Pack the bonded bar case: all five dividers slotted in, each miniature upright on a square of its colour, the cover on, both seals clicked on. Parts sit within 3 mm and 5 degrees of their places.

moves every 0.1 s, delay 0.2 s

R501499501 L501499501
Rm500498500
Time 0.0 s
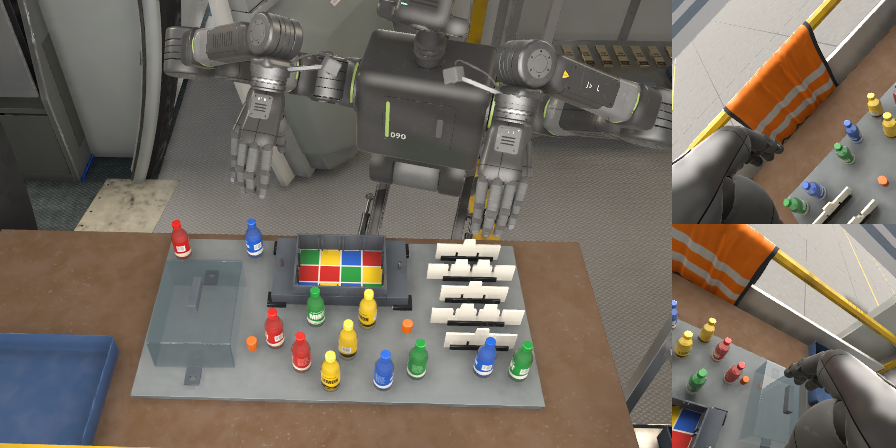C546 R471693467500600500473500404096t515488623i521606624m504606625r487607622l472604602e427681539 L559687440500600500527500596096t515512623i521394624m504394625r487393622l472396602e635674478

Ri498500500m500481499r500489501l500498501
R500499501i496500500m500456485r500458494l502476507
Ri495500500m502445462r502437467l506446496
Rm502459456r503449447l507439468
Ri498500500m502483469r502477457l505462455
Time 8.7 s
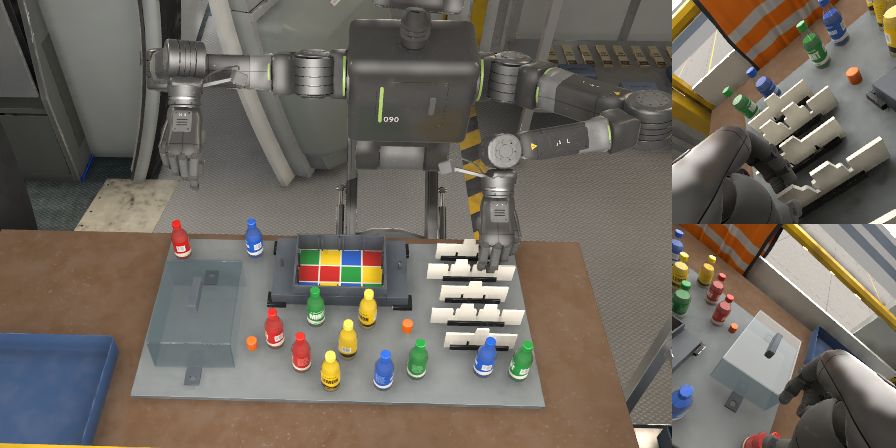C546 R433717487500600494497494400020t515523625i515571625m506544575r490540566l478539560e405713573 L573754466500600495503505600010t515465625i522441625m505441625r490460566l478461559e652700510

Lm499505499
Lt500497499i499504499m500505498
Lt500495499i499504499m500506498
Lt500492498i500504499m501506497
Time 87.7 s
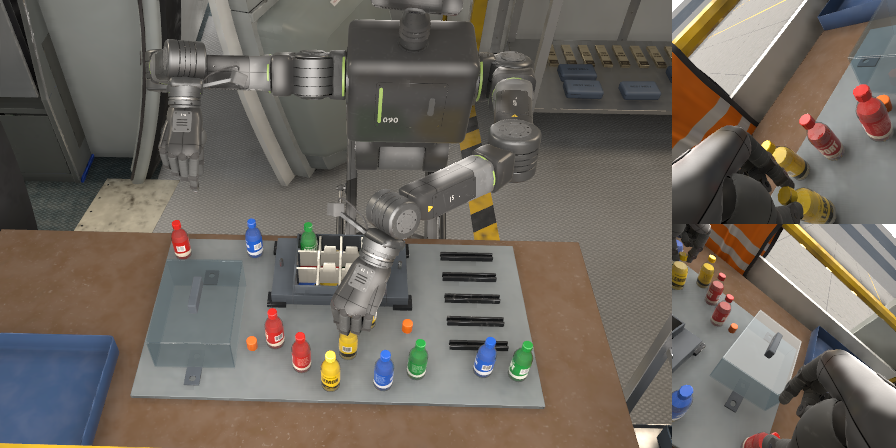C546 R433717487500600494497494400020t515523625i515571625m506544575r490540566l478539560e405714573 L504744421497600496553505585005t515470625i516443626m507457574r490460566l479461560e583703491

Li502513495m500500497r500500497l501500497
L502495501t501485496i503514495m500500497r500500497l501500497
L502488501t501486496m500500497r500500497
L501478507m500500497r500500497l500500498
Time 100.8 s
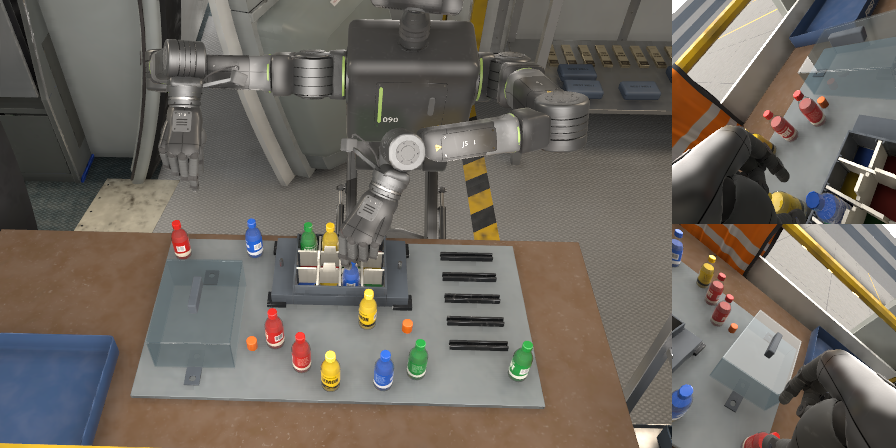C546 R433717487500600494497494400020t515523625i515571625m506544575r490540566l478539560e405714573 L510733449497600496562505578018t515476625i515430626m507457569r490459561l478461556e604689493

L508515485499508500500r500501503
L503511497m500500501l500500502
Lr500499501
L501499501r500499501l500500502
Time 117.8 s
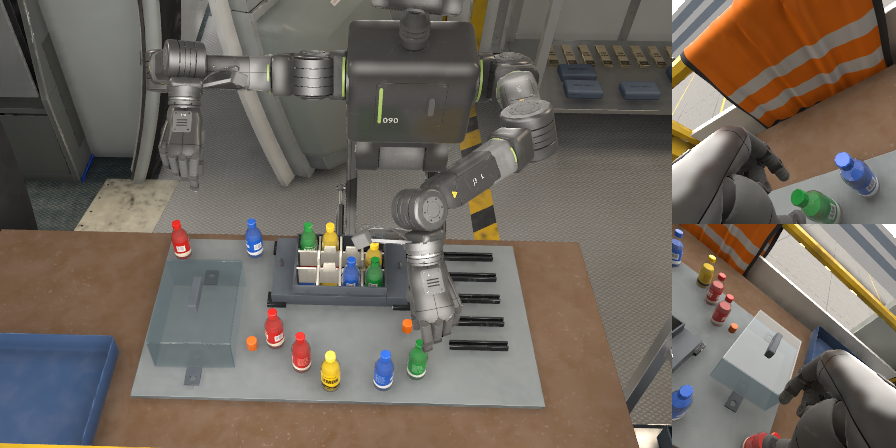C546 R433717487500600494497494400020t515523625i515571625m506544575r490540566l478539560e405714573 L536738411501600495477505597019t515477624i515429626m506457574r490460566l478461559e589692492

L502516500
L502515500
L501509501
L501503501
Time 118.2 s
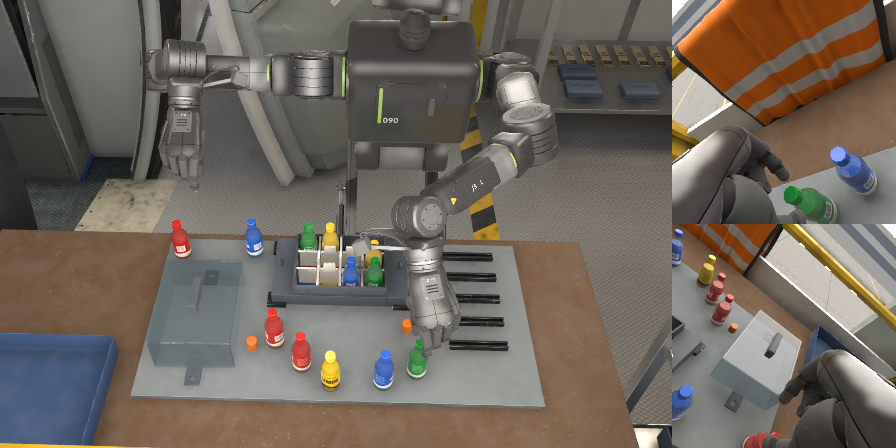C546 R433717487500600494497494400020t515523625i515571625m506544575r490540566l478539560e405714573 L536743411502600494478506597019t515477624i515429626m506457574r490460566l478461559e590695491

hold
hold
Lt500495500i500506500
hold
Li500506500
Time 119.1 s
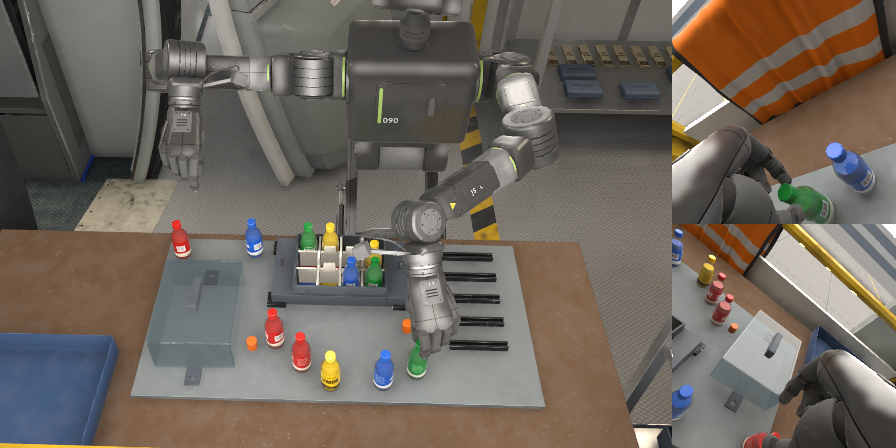C546 R433717487500600494497494400020t515523625i515571625m506544575r490540566l478539560e405714573 L536744411502600494477506597008t515470624i516439626m506457574r490460566l478461559e590695491

Lt500498500i500502499
Lt501495499i501506498m500500499r500500499
Lt502490497i502510496m500500497r500500497l501500498
Lt502486495i502514495
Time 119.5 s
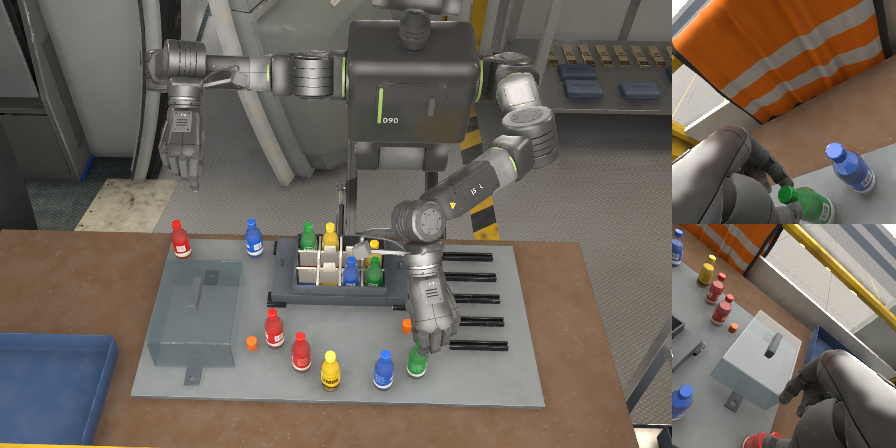C546 R433717487500600494497494400020t515523625i515571625m506544575r490540566l478539560e405714573 L536744411502600494477506597005t515469625i516442626m506457574r490460566l478461559e590695491

Lm500500497r500500497l501500497
L501494501i502514495m500500497r500500497
L501485502500502500500m500500497r500500497l500500498
L498472507500506500500t502487496m500500497r500500497l500500498e504485505
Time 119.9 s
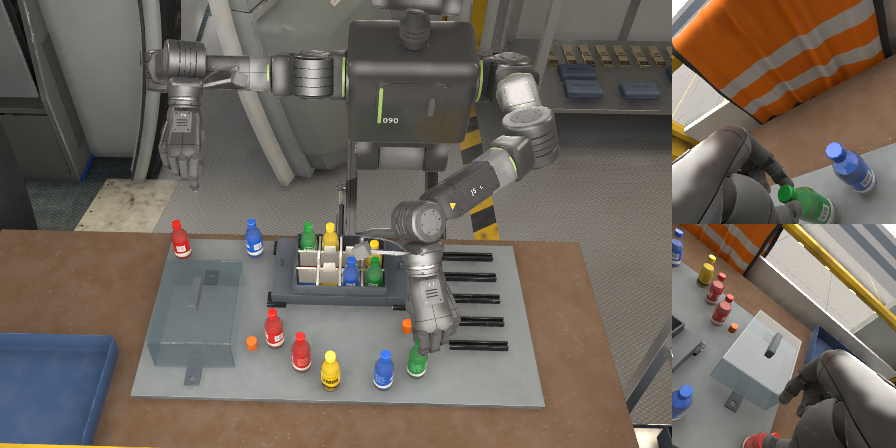C546 R433717487500600494497494400020t515523625i515571625m506544575r490540566l478539560e405714573 L536743411502600494478506597003t515468624i516443625m506457570r490460562l479461556e590695491

L494460516500511500500e510477508
L489454527500515500500t502486496m500500497r500499497l500499498e516472510
L483457538500517500500
L479464544500517500500m500500497r500499498l500499498
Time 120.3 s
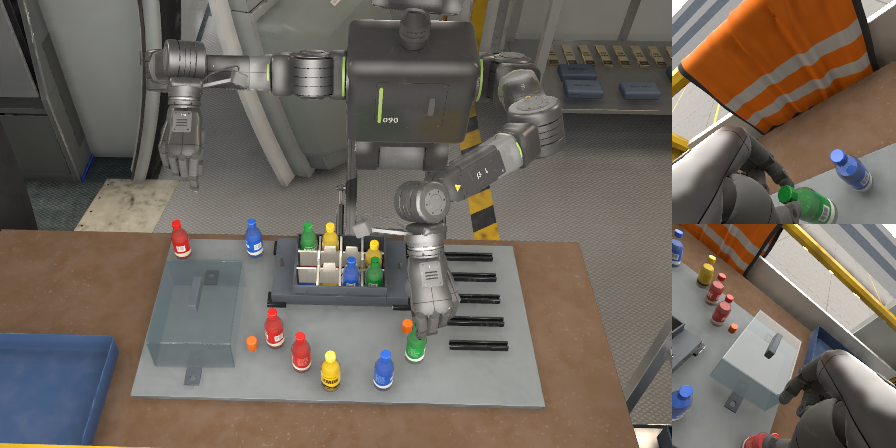C546 R433717487500600495497495400020t515523625i515571625m506544575r490540566l478539560e405714573 L533731416501600494490506599003t515468624i516443625m506457567r490460559l479460554e594687494

L476470549500518501500
L476476551501518500500m500499498r499499499l500499498e511482509
L476479552501517500500e507483509
L475482554500517500500e504485508
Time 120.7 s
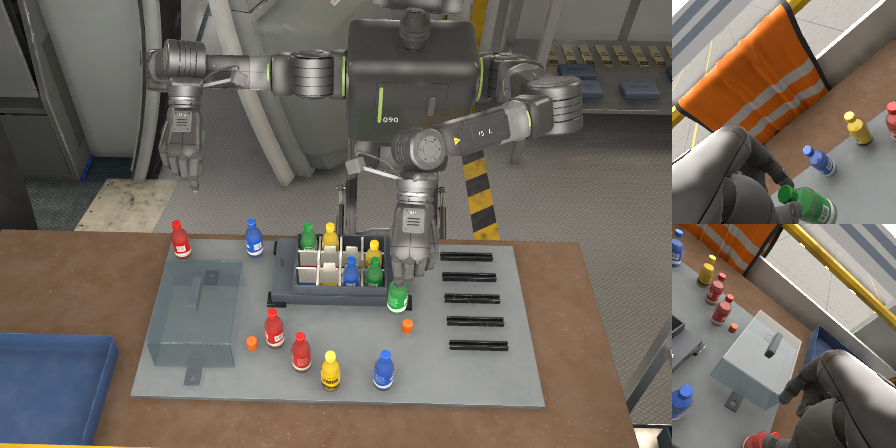C546 R432717487500600494497495400020t515523625i515571625m506544575r490540566l478539560e405714573 L524719434499600494514506599003t515468624i516443625m507456564r490459557l478459552e600679497

L474484554500517500500m500499499r500499499e502488507
L475488553501517500500e499490506
L475492552501517500500e497492505
L480504543501515500500
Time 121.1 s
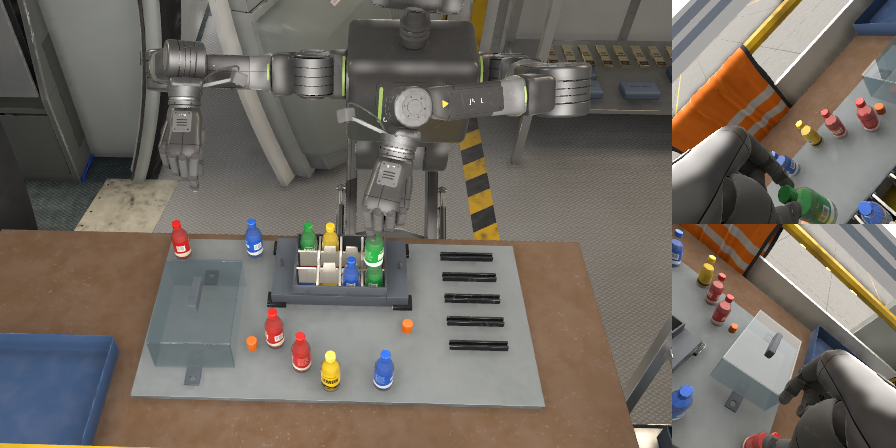C546 R433717487500600494497494400020t515523625i515571625m506544575r490540566l478539560e405713573 L514713455498600494536506593004t515468624i516443625m507455563r490458556l478458551e601673500

L487519529500512501500
L494531514500508501500
L499529505
L501520502501501500500
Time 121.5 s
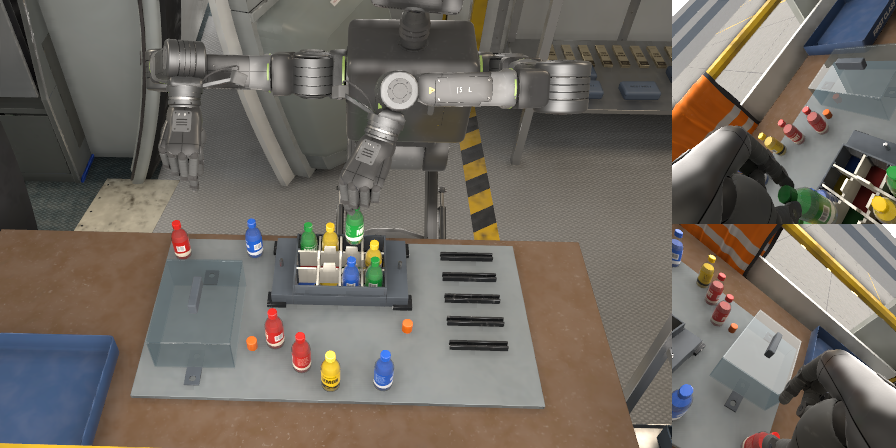C546 R432717487500600494497494400020t515523625i515571625m506544575r490540566l478539560e405713573 L507719467497600494552507585004t515468624i516443625m507455563r490458556l478458551e602675499

L501508501
hold
hold
hold
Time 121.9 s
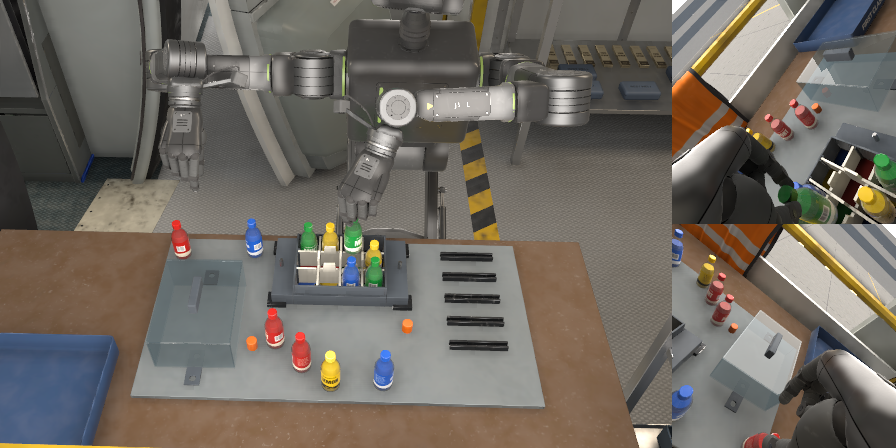C546 R433717487500600494497494400020t515523625i515571625m506544575r490540566l478539560e405713573 L507725468497600495553506585004t515468624i516443625m507455563r490458556l478458551e602678498

Lt504486496i502512496r500499500
hold
L502498500
hold
hold
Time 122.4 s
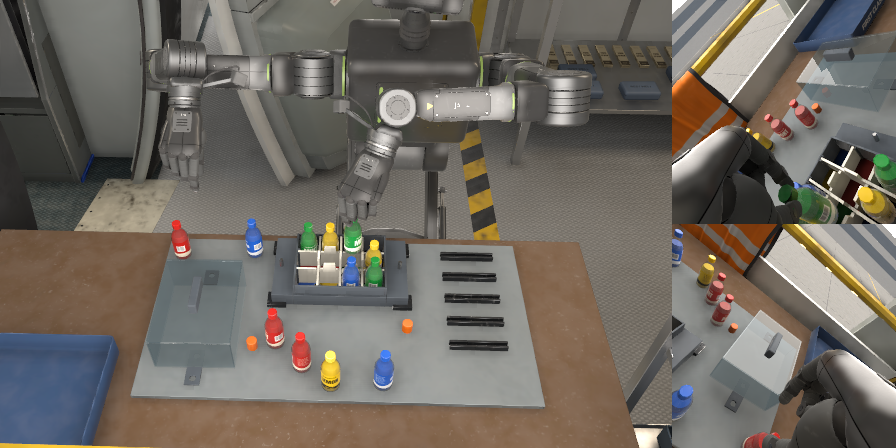C546 R433717487500600494497494400020t515523625i515571625m506544575r490540566l478539560e405713573 L507725468497600495552506585004t516467624i517443626m507455563r490457556l478458551e602678498

hold
L501502500498500500500
L500506500497501500500
L500514500e499502499
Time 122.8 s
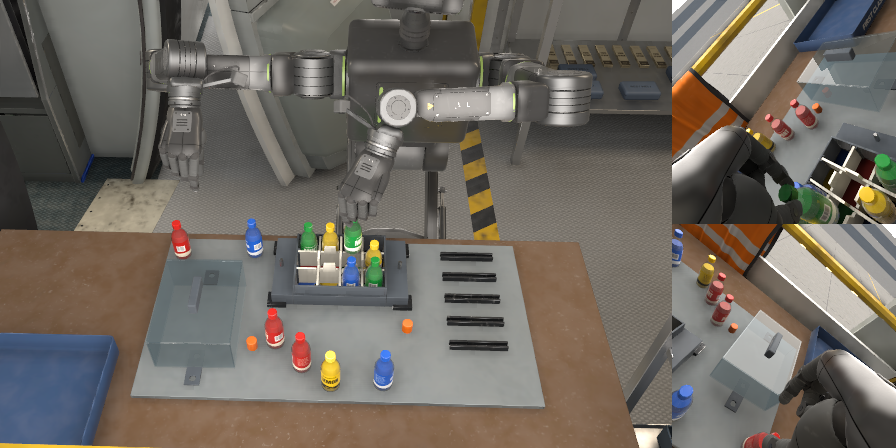C546 R433717487500600494497494400020t515523625i515571625m506544575r490540566l478539560e405713573 L507724467497600495552506585004t516467624i517443626m507455563r490457556l478458551e602678498

L501521501499500501500
L501531501
L501537501t502487496i502514495
L501532501
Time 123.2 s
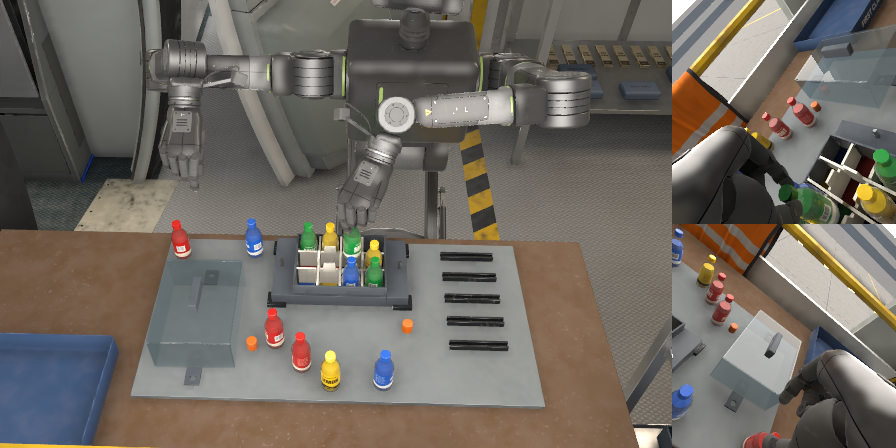C546 R432717487500600494497494400020t515523625i515571625m506544575r490540566l478539560e405714573 L507733467497600492553509585004t516467624i517443626m507455563r490457556l478458551e602680497

L501521501
L501509501
hold
hold
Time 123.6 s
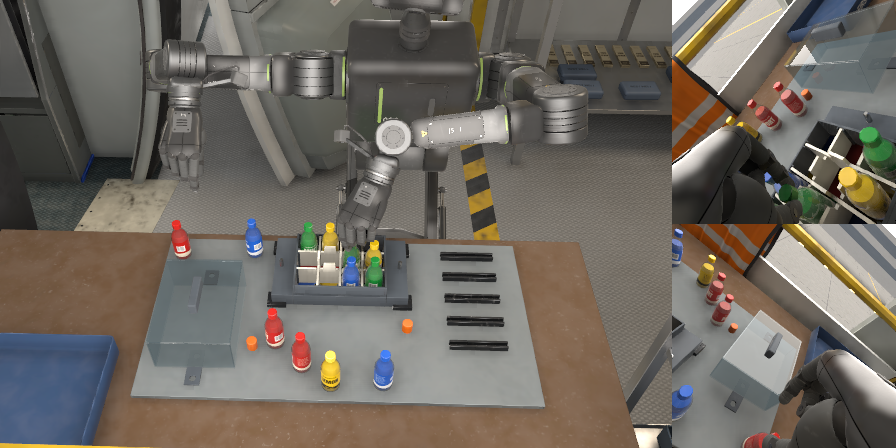C546 R433717487500600494497494400020t515523625i515571625m506544575r490540566l478539560e405714573 L507743467496600492553508585004t516467624i517443626m507455563r490457556l478458551e602685494

hold
R506501500t501501500i500499500 L501499500500501500500t502490497i501510496
R513505499 Lt500497499i500504499
R524511497 Lt500501500i500499500
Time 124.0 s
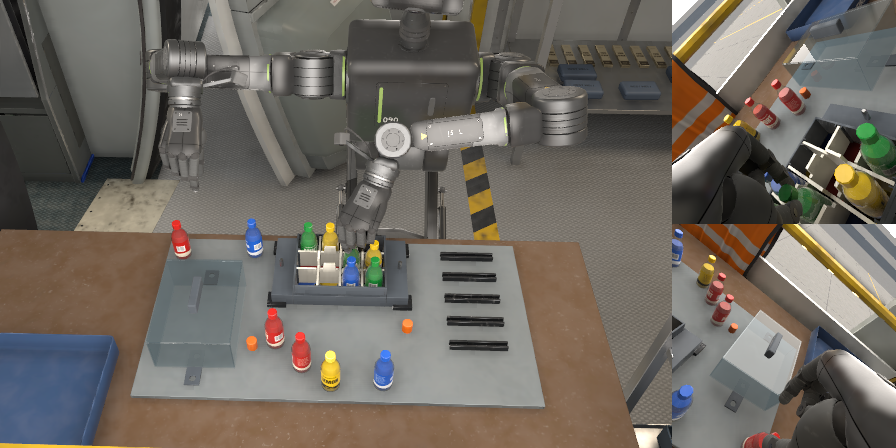C546 R433717487500600494497494400020t515523625i515571625m506544575r490540566l478539560e405714573 L507743467496600492553508584004t516467624i517443626m507455563r490457556l478458551e602685494

R533516496 L502498501500499500500t500501500i500499500
R540521495 L502497501t500501500i500498500
R541525495 L501495501t500502500i500498500
R538528495 L501490501t500506500i499493500m500500502r500501501l500501501
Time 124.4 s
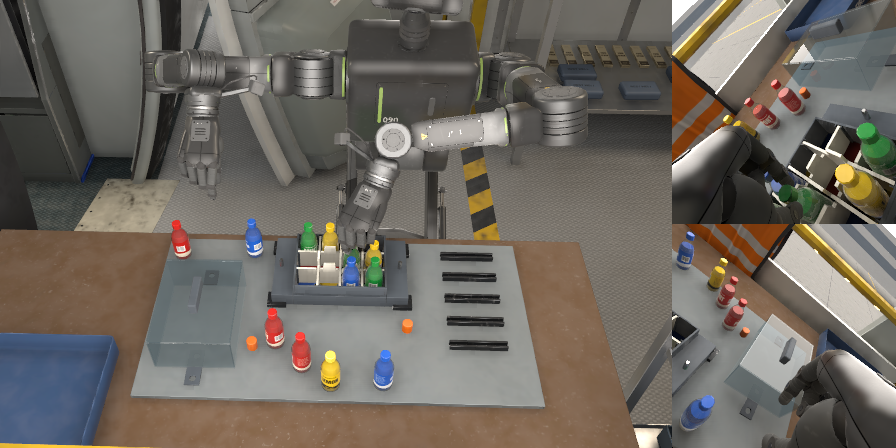C546 R444724485500600494497494400019t515524625i515571625m506544575r490540566l478539560e405713569 L507743467497600492553508585007t516469624i517441626m507455563r490457556l478458551e602685494

R531529497 L505485502500499500500t500510500i499488499m500499504r500500503e502491504
R520524498 L519481503500497500500t500508500m500501505r500502505l501502505e515487507
R510516500 L535481505500496500500t500503500i499494500m500502507r500501503l501501504e529487509
R504508501 L550485506500495500500m500502507r500503504e544491511
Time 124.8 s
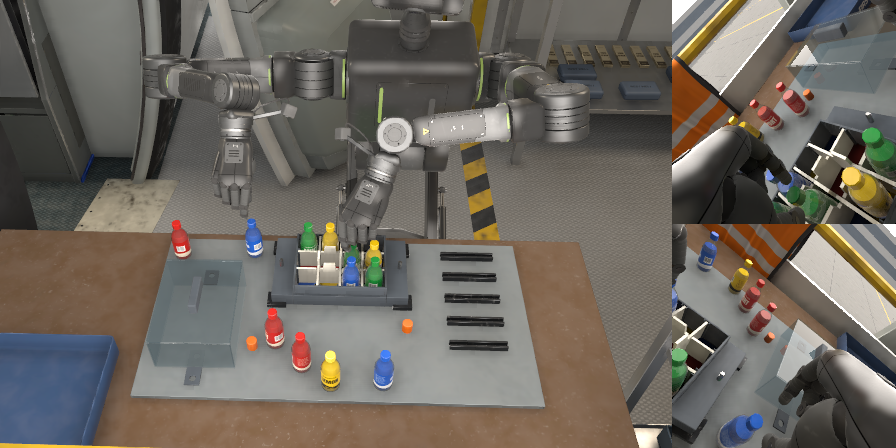C546 R456735484500600495497495400018t515524625i515571625m506544575r490540566l478539560e405712565 L510738467497600492552508585021t515478624i516430625m507454567r490458559l478460553e604682496

L557488506500494500500r500502504l500500502e548493514
L560492506501494500500e551497517
L560491506501494500500m500500501r500500502l500500502
L559492507501494500500r500500502
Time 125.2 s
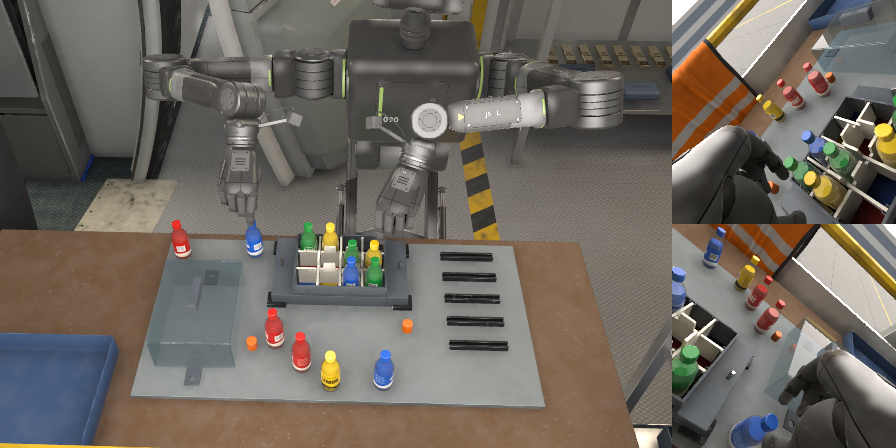C546 R457738484500600494497494400018t515524625i515571625m506544575r490540566l478539560e405712565 L531733469497600492545508589021t515478624i515428626m507457573r490461564l478461556e623679501

R501498501 L559491507500494500500r500499501l500500502
L559491506500494499500r500499501e548506529
L559491506501494499500e546506533
L559491506501493499500l501500501e544509535
